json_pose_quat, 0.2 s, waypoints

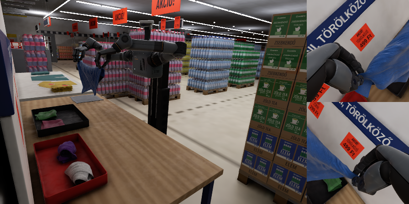R 594 -210 411, 30 14 -94, 85 40 33, 0, tips 18 43 122, 24 57 124, 6 56 124, -13 52 121. L 592 270 410, 23 -11 -97, -88 40 -25, 0, tips 17 -42 121, 25 -59 124, 6 -57 124, -13 -54 121. Base. Camera 1034 1366 537, -59 -75 -29, -79 61 4
{"right": {"position": [0.594, -0.210, 0.411], "rotation": [0.092, 0.528, 0.832, 0.143], "gripper": 0.000, "thumb": [0.018, 0.043, 0.122], "index": [0.024, 0.057, 0.124], "middle": [0.006, 0.056, 0.124], "ring": [-0.013, 0.052, 0.121]}, "left": {"position": [0.592, 0.270, 0.410], "rotation": [0.068, -0.539, 0.833, -0.108], "gripper": 0.000, "thumb": [0.017, -0.042, 0.121], "index": [0.025, -0.059, 0.124], "middle": [0.006, -0.057, 0.124], "ring": [-0.013, -0.054, 0.121]}, "base": [0.000, 0.000, 0.000]}

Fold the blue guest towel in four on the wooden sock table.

{"right": {"thumb": [0.019, 0.052, 0.118], "index": [0.023, 0.049, 0.121], "middle": [0.006, 0.054, 0.123], "ring": [-0.013, 0.053, 0.121]}, "left": {"thumb": [0.019, -0.050, 0.118], "index": [0.024, -0.052, 0.122], "middle": [0.006, -0.055, 0.123]}}
